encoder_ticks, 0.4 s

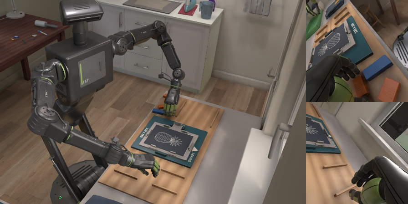R joints 92 39 -123 84 -20 12 108, 574 -110 113, 17 25 -95, 53 79 30, 12, tips 15 33 124, 21 60 125, 4 60 125, -12 61 122, -28 62 109. L joints 11 91 -51 106 129 -37 -88, 299 380 30, 0 0 -100, -34 94 0, 51, tips 15 -14 124, 21 -81 126, 4 -79 126, -12 -80 121, -28 -84 110. Torso joints 458. Base. Camera 1180 -880 1181, -51 64 -58, 76 65 5
3100,2495,651,3003,1822,2187,3278,12,15,33,124,21,60,125,4,60,125,-12,61,122,-28,62,109,2172,3089,1472,3253,3514,1624,1045,51,15,-14,124,21,-81,126,4,-79,126,-12,-80,121,-28,-84,110,458,0,0,2048

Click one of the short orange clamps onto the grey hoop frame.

3099,2495,651,3003,1822,2187,3278,12,14,33,124,21,60,125,4,61,125,-12,60,122,-28,63,109,2170,3085,1470,3250,3512,1626,1043,36,15,-21,124,21,-73,126,4,-69,126,-12,-72,121,-28,-78,110,458,0,0,2048
